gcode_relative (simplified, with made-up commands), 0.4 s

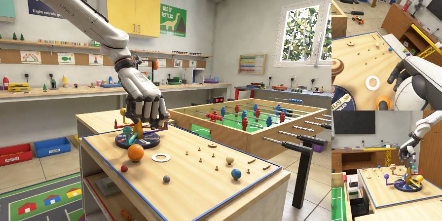R 606 -100 906, -2 13 -99, 39 -91 -13, 33, tips 22 29 160, 22 104 161, 9 62 105, -14 57 94, -30 55 85. Base. Camera 292 -677 1101, 56 80 -21, 82 -57 2

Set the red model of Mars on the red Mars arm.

G91 G1 X-59.1 Y-30.6 Z-21.9 A-3.9 B-0.9 C-9.2 S32.7
